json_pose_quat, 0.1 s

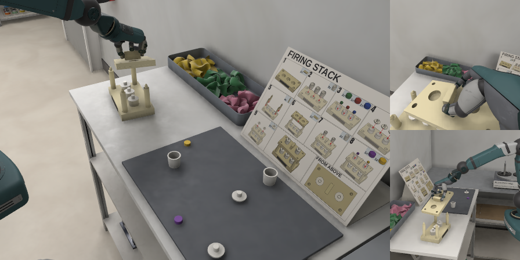R 595 -5 211, 26 36 -90, 83 -56 1, 29, tips 15 17 124, 15 76 126, 6 45 63. Base. Camera -92 -845 688, 62 52 -59, 65 -76 0
{"arm": {"position": [0.595, -0.005, 0.211], "rotation": [0.101, -0.860, -0.457, -0.205], "gripper": 0.029, "thumb": [0.015, 0.017, 0.124], "index": [0.015, 0.076, 0.126], "middle": [0.006, 0.045, 0.063]}, "base": [0.000, 0.000, 0.000]}

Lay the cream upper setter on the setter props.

{"arm": {"position": [0.606, 0.035, 0.212], "rotation": [0.108, -0.840, -0.498, -0.187], "gripper": 0.013, "thumb": [0.018, 0.038, 0.120], "index": [0.017, 0.055, 0.121], "middle": [0.006, 0.044, 0.064]}}
